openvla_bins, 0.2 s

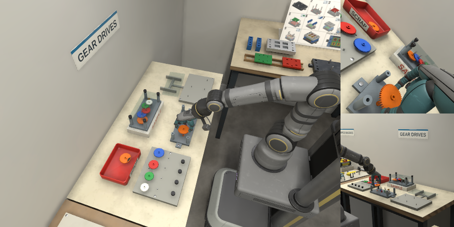R 57 64 912, 1 66 75, -95 -23 21, 25, tips 13 13 104, 13 65 105, 5 38 53. Base. Camera 791, -1 -66 -75

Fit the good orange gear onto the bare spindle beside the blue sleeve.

128 129 129 128 128 128 31 128 128 128 128 128 128 128 128 128 128 128 128
